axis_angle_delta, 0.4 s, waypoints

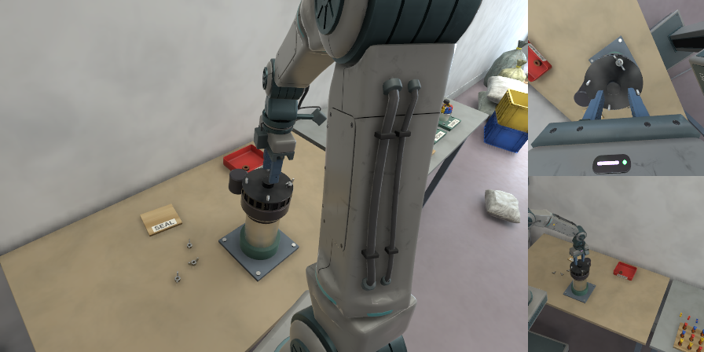R 383 -246 1071, 0 0 -100, -84 54 0, 42. Base. Camera 65 210 1529, 45 -61 -65, -75 -66 10

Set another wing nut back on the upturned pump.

position: 8.4 8.6 -1.4; rotation: 0.07 -0.03 -1.00 3.9
base: 0.0 0.0 0.0
